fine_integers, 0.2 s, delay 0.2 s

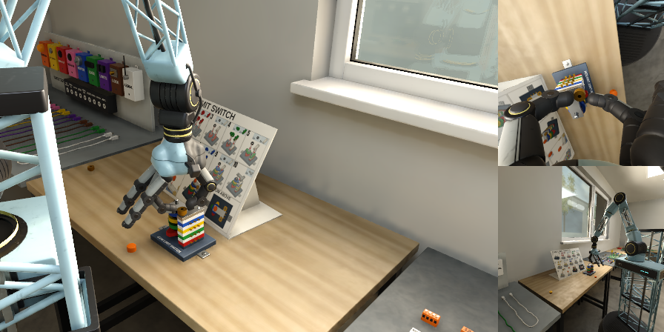R 226 -373 118, 0 0 -100, -4 100 0, 22, tips 0 -24 158, 30 125 157, 0 21 160, -30 124 157. Camera -610 -166 636, 83 -37 -43, -39 -92 3
22648,-37311,11833,691,-31370,-9,2164,0,-2385,15802,3034,12478,15669,0,2110,16007,-3035,12420,15685

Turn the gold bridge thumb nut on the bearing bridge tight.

22514,-37418,11817,12905,-28589,6,1087,0,-1884,15802,3034,12398,15689,0,1610,16007,-3034,12425,15679
